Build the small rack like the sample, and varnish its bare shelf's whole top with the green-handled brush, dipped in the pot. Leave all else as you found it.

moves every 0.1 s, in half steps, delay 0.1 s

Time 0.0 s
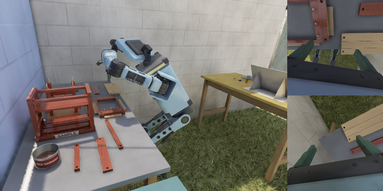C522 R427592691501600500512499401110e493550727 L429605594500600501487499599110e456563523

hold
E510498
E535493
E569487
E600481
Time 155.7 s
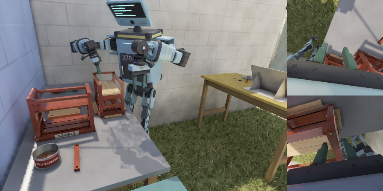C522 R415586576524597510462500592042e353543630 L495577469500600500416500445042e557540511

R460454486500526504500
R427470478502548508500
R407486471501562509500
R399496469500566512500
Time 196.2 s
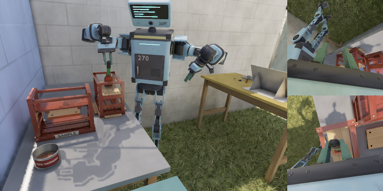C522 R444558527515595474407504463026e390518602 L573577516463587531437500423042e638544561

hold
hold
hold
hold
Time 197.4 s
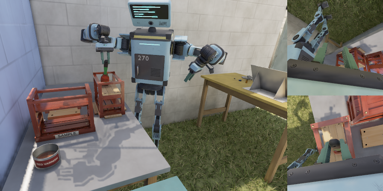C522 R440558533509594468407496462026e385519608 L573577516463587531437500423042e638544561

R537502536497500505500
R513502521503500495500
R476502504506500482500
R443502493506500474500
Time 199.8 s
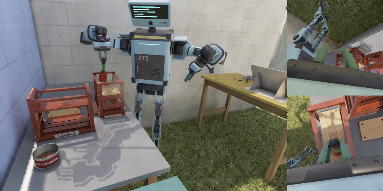C522 R432558554512591460407495463026e375525633 L573577516463587531437500423042e638544561

R539502536
R516502517501500494500
R486504485506500480500
R457504459508500473500
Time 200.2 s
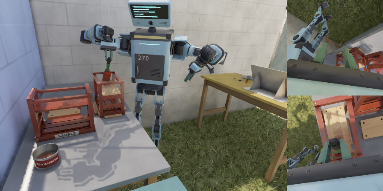C522 R438558560510590458408493463026e375523633 L573577516463587531437500423042e638544561

R436502464507500476500
R430500484502500483500
R449498502
R473500507497500503500
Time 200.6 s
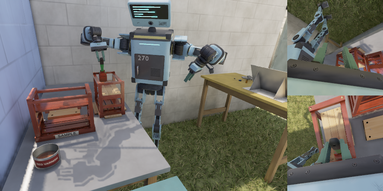C522 R425558554525589462408510463026e374528639 L573577516463587531437500423042e638544561

R488500503
hold
R509494496497500505500
R525486494494500510500
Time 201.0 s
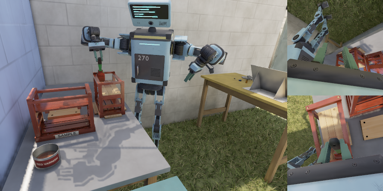C522 R423558554523589461408508463026e373529641 L573577516463587531437500423042e638544561

R533478492496500509500
R532470488498500507500e507474470
R528456479
R528440471
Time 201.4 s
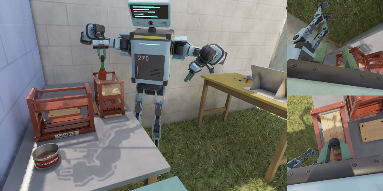C522 R429553552518589458407501462026e374525636 L573577516463587531436500423042e638544561

R527434467
R527436467
R523450474
R515466484
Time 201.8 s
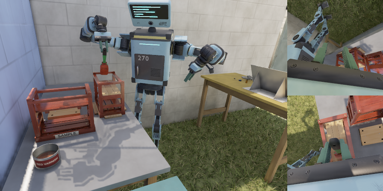C522 R435539545517589458407501462026e378518625 L573577516463588531437500423042e638544561

R506482492
hold
hold
hold
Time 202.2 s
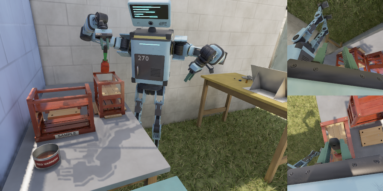C522 R436536544517589458407500462026e380515622 L573577516463587531437500423042e638544561

R508514482502500501500
R515530461e513494470
R521544450504500501500
R521548450
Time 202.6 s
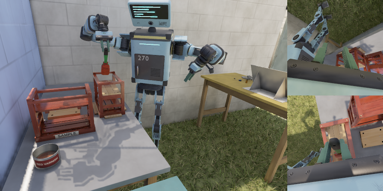C522 R438540538517590459407500462026e382515618 L573577516463588531437500423042e638544561

R519556458504500499500
R515556470503500497500
R511548479503500495500
R509538486
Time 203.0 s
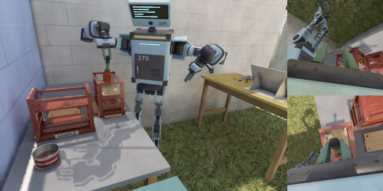C522 R442552530518591462407503462026e385518610 L573577516463587531437500423042e638544561

R504522493
hold
hold
R500500502
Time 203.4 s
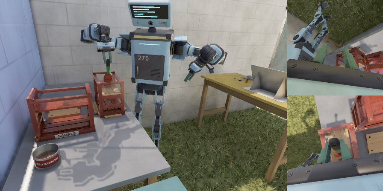C522 R443556528519591462407504462026e385520609 L573577516463587531436500423042e638544561

R500504500501500498500
R500508500
R500508500502502500500
R500506502
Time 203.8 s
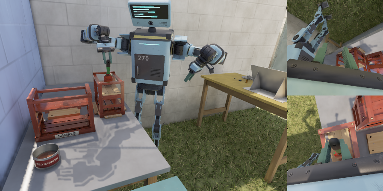C522 R443557529520591463407505463026e385521609 L573577516463587531437500423042e638544561

R500504502
R500506500
R500506500
R500506500
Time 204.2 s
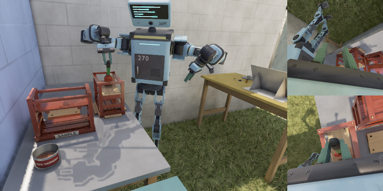C522 R443558529519591463407505463026e385521609 L573577516463587531437500423042e638544561

R498504500
R500500500
hold
hold
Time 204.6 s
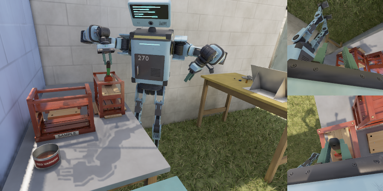C522 R443559529519591463407505463026e385522609 L573577516463587531437500423042e638544561

hold
hold
hold
R485498497499498496500
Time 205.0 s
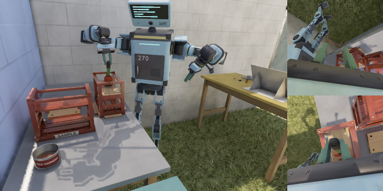C522 R443559529519591463407505463026e385522609 L573577516463587531437500423042e638544561

R470498497498498492500
R462500497498500490500
R467500498498500492500
R473502498
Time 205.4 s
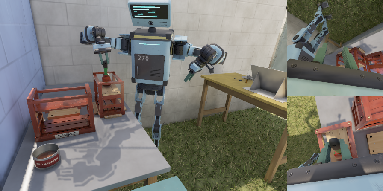C522 R437558528525589462408510463026e382524612 L573577516463587531437500423042e638544561

R479502499498500499500
R487502499
hold
hold
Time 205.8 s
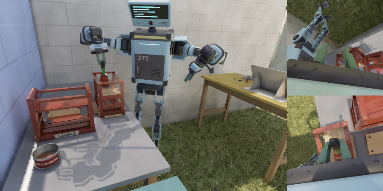C522 R434558528527588462408511463026e381525615 L573577516463587531437500423042e638544561

R524506513493500514500
R550508527489502523500
R560506537490502525500
R559504539491500521500
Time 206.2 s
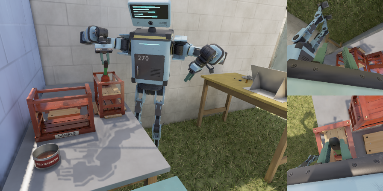C522 R440559532516589457407499463026e382524614 L573577516463587531437500423042e638544561

R545502534493500512500e508480492
R532502529495500505500
R518500523496500501500
R510500516
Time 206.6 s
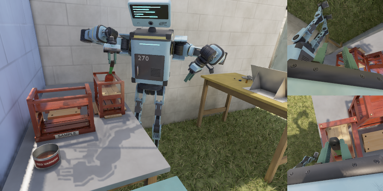C522 R448559539508588452408488463026e383520612 L573577516463587531436500423042e638544561

R504502509
hold
hold
R473502492505498486500
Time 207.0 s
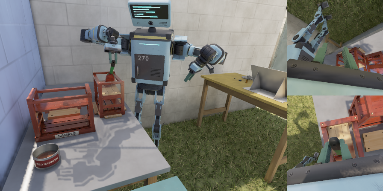C522 R449559540508587452408488463026e383520613 L573577516463587531437500423042e638544561

R447504484509498475500
R432502481508500473500
R434500481505500478500
R449498485503500485500
